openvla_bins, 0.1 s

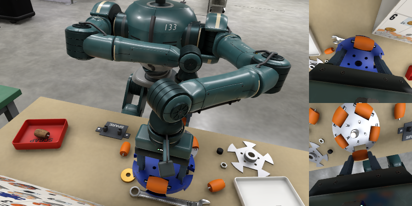R 85 46 677, -5 79 61, -97 -19 17, 43. L 15 161 476, -5 79 61, -97 -19 17, 82. Base. Camera 1369, 5 -79 -61

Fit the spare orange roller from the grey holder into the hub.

128 128 128 128 128 128 71 128 128 128 128 128 128 162 128 128 128
